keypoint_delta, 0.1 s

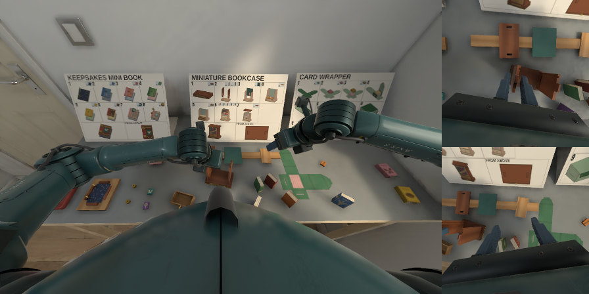R 198 374 325, -13 89 44, 96 0 29, 66. L -46 437 291, 8 92 38, 98 0 -20, 21. Base. Head 0 50. Camera 539, 0 76 65, 100 0 0

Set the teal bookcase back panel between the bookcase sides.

R500500500 L508469510539500493460500507
